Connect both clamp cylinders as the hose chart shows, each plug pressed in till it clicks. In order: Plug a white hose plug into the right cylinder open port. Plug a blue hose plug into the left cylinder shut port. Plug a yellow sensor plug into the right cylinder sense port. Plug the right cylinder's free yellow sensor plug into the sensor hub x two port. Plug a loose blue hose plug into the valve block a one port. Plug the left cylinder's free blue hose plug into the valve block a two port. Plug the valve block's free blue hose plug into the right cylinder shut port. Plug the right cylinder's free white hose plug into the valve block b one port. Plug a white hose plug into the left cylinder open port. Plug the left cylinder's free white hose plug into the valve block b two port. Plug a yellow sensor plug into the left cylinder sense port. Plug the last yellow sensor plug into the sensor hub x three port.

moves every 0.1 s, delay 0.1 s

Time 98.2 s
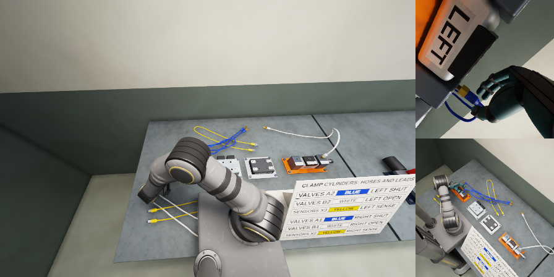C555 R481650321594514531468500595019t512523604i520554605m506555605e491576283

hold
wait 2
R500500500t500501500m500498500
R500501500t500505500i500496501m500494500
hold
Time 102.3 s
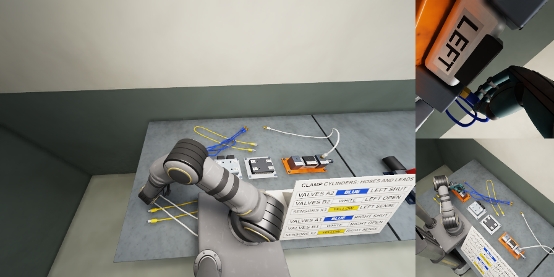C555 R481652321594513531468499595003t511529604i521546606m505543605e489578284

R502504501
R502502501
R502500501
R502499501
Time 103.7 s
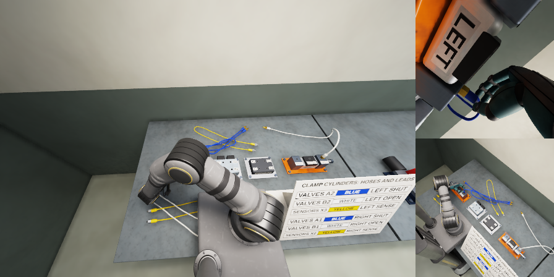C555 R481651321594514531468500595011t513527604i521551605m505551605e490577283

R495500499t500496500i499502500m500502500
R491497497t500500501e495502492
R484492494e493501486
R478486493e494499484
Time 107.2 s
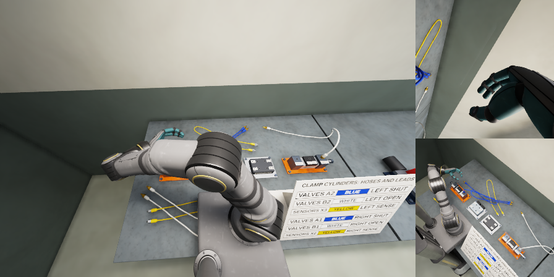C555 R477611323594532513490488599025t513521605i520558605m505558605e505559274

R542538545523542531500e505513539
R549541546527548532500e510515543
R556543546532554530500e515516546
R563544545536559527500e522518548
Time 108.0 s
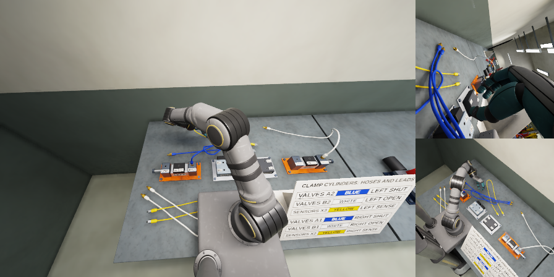C555 R511640349541588476591462517025t513521605i520558605m505558605e514570301

R579534517537572498500e549521533
R576531510533570493500e550521527
R572528504528567490500e550520522
R565525498522562488500e548518515
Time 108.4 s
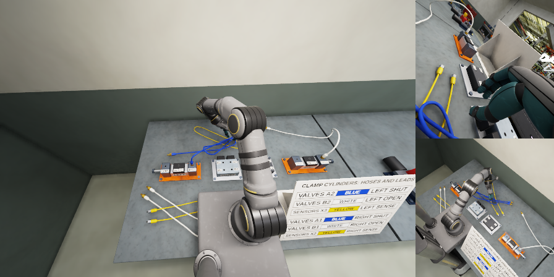C555 R532650355527595486576470442025t513521605i520558605m505558605e529576313

R557521494517556487500e544516510
R548517492513549488500e539515508
R539514492509541489500e533513504
R530510493507531491500e525509502
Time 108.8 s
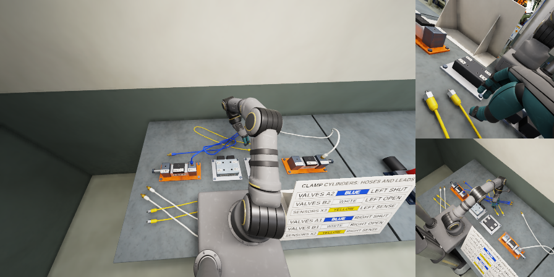C555 R553658353533594487513482402025t513521605i520558605m505558605e543582317

R520507495504521494500e517506501
R511503497502512497500
hold
hold
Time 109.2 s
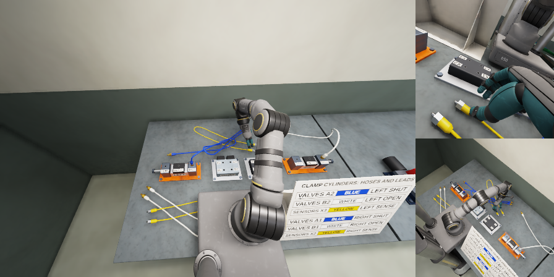C555 R560661352535592483488487402025t513521605i520558605m505558605e550585317

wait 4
R499500499
hold
hold
hold
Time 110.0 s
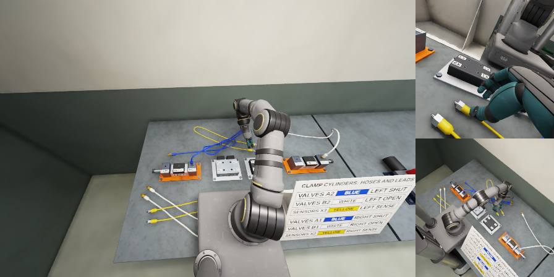C555 R560661351535592483487487402025t513521605i520558605m505558605e550585317

hold
R503506498500502500500
R505513496500504500500
R508522494500506500500
R509527493500507500500
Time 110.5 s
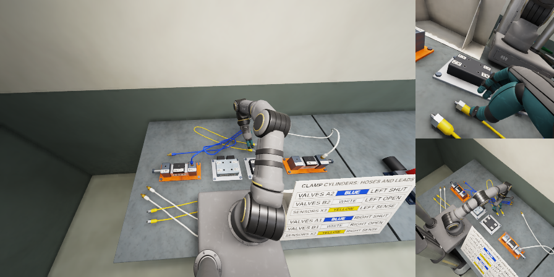C555 R560662351535592483486487402025t513521605i520558605m505558605e551585318

R508526494500506500500e513515503
R506523496e512515503
R503517498e509512502
R501513499
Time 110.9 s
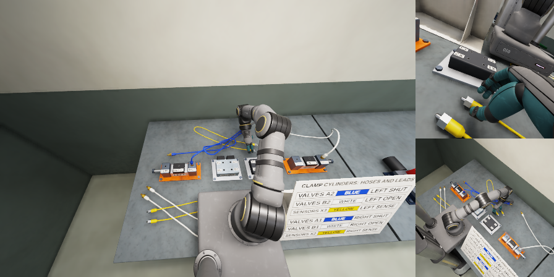C555 R563671349534592480479487403025t513521605i520558605m505558605e554590319

hold
hold
Rt498500500
R502504499
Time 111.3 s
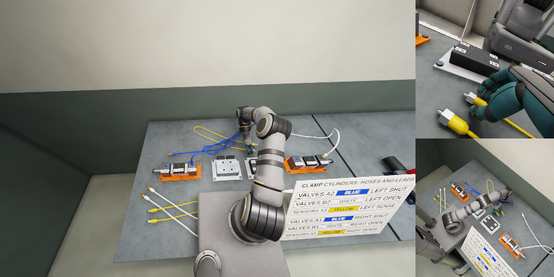C555 R563673349534592481479488403024t514522605i520558605m505558605e555591319

hold
Rt497499500
Rt498504500i500496500m500495500
R501503499t499504500
Ri500495500m500495500
Rt499504500i500495500m500495500
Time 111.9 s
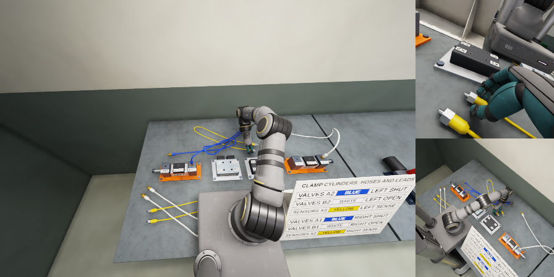C555 R563673349534592481479488403019t514523605i520555605m505555605e555591319

Rt498504500i500495500m500495500
Rt498504500i500495500m500495500
Ri500495500m500495500
Rt498502500i500499500m500499500
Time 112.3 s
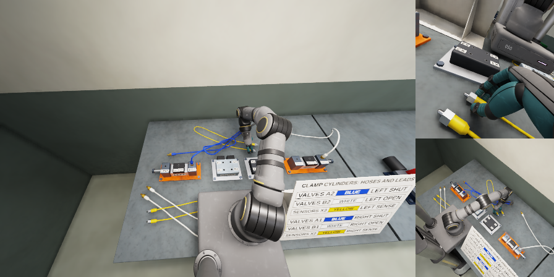C555 R563673349534592480479487403011t514526605i520550606m505550605e555591319

Rt499511497i499496499m500496498
Rt500519493i498493497m499493496
R501501499t501524490i498490496m499490495
R501497499i498489495m499490495
R501491500i498488495m499489495
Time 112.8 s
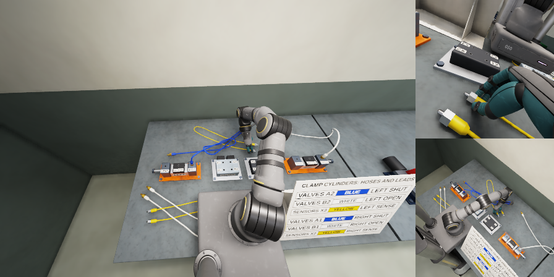C555 R563673349534592480479487403008t514528604i520549605m505549605e555591319

R500484500t501522491
R501471494500499501500t500516494i498491497m500492496
R503455485501496504500
R507446474501489509500m500492497
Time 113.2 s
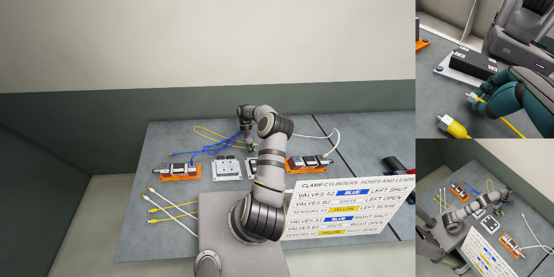C555 R563670349534592480479487403008t514529604i520549605m504549605e556588318

R511446464502482515500t500517494
R515454459501475519500t501519493i499490496m500491496
R518462458499472522500t501521491i498489495m500489494
R520469460497471523500t501523490i498488495
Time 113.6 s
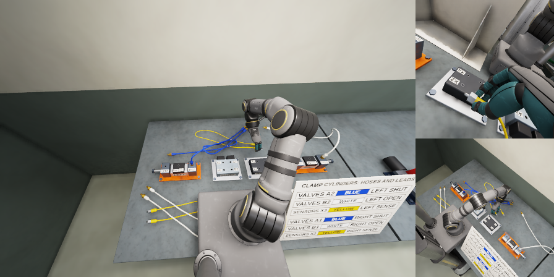C555 R565652339523596487497488401008t514528604i520549605m505549605e558570305

R521475463495470524500i498489496
R523480467493470523500
R525483470491470523500
R526486474489470522500
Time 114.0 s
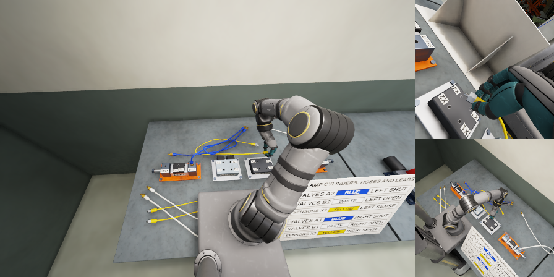C555 R570644328504599489529488405007t514528604i520549605m506549605e558558290

R527488477488470521500
R528491480486470520500
R529493483485471519500
R531496486483471517500
